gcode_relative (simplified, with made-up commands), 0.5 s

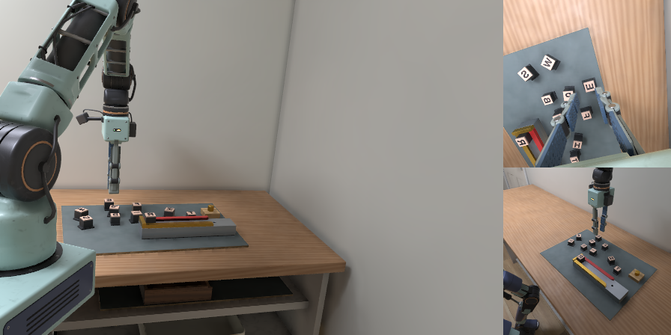R 570 127 81, 0 -2 -100, 83 56 -1, 34. Camera -541 -471 482, 95 20 -25, 23 -96 12

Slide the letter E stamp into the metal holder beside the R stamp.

G91 G1 X4.5 Y6.8 Z-14.5
